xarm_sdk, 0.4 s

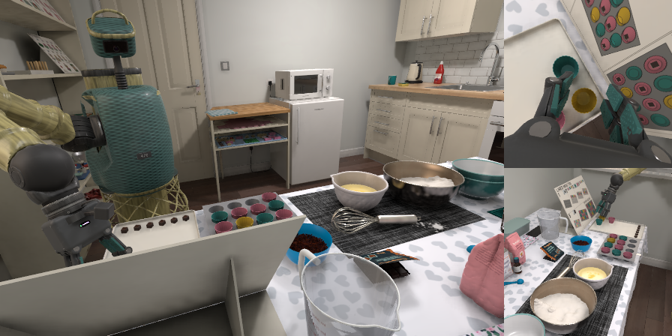R 914 -242 68, 37 19 -91, 45 -89 0, 59. Base. Camera 1374 -229 424, -77 53 -37, 58 81 -5
arm.set_servo_cartesian([914.1, -242.1, 68.1, -179.9, -24.5, 26.9])
arm.set_gripper_position(449)
base.move(0.0, 0.0, 0.0)

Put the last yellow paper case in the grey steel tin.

arm.set_servo_cartesian([914.4, -242.1, 55.7, -179.9, -24.6, 26.8])
